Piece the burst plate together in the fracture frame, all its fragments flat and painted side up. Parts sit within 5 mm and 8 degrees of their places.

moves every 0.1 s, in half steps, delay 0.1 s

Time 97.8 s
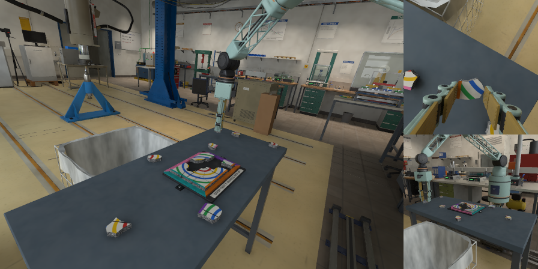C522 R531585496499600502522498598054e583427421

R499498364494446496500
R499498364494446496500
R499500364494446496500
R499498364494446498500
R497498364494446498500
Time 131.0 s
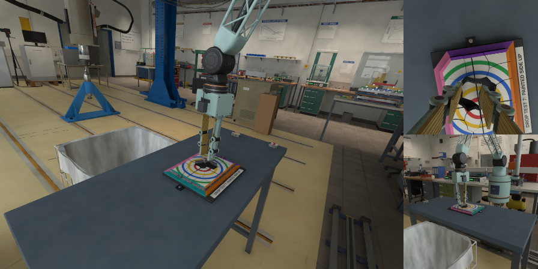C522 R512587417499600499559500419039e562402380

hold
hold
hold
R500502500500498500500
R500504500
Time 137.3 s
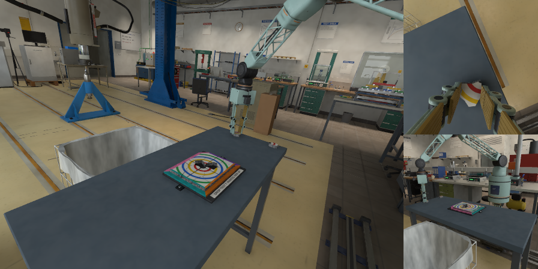C522 R560594513500600500593500536041e599431433

R492456480498490500500
R483472462498480500500
R471488435500462500500
R462496407500448498500
R455498389500440498500
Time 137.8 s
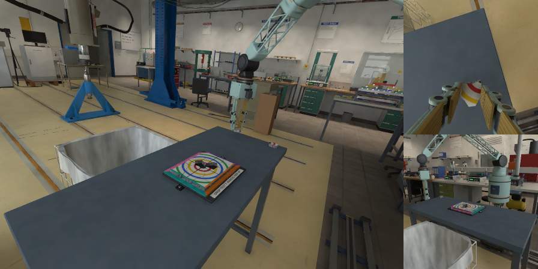C522 R557585504499600500586501552041e598421426

R451498381496434498500
R449498379496434498500
R449498381494434498500
R451498381496434498500
R451498381496434500500
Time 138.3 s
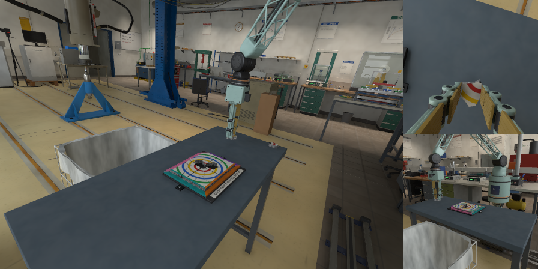C522 R544585473500600502541498591041e587409410

R451500379496434500500
R451500381494434500500
R449500381494432498500
R449500383496434498500
R449502383496434500500
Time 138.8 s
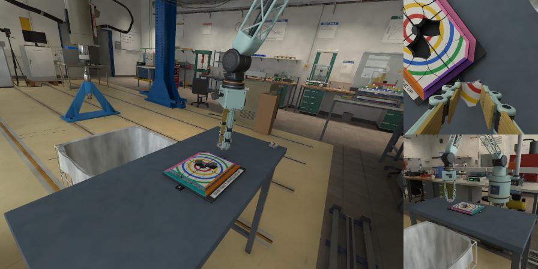C522 R531585441500600501479499598041e575401393

R453504385496436500500
R460506399496444500500
R466510419496456500500
R479508450496472500500
R489504476496486502500
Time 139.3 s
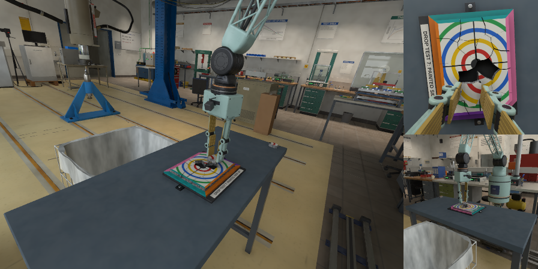C522 R519586412501600502432499573041e564398377

R496500492
hold
hold
hold
R498502500500496500500
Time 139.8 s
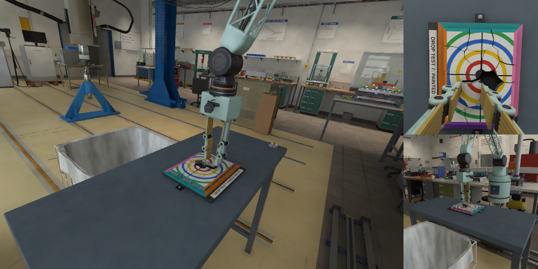C522 R518587409500600500427500569041e563399376

R498504500500494500500
R498506502
R500506500500498500500
R500508500
R500510500
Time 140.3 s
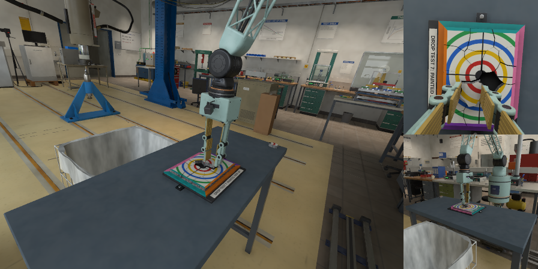C522 R517588409500600500425500566041e562400376

R500512500
R500512500
R500508500
R500506500500500500510
R502502500500502500505
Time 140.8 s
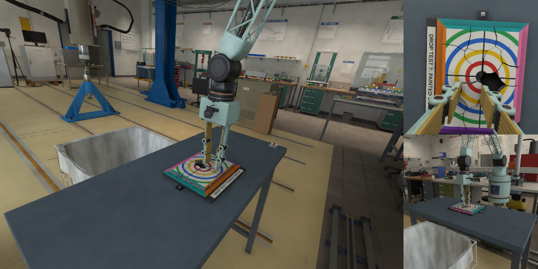C522 R517592409500600500425500566041e561402377

hold
R500500500500500500500
hold
R500500500
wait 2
R500492500
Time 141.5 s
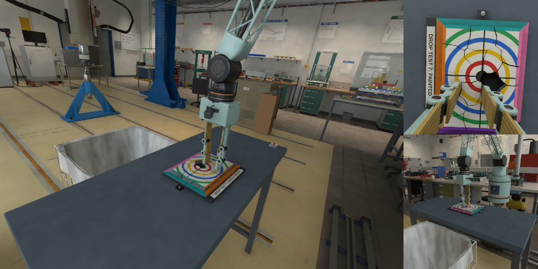C522 R518592409500600500425500567046e561402378

R502482500
R506470504500502500500
R512466512500508500505
R533474527500518500500
R557490545500528498500
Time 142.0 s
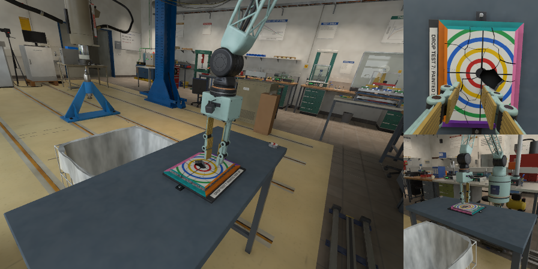C522 R519586410500600500427500568046e564398376

R579498562500540498500
R592500574500548500500
R598500578500552500500
R600500580500552498500
R600500578500552498500
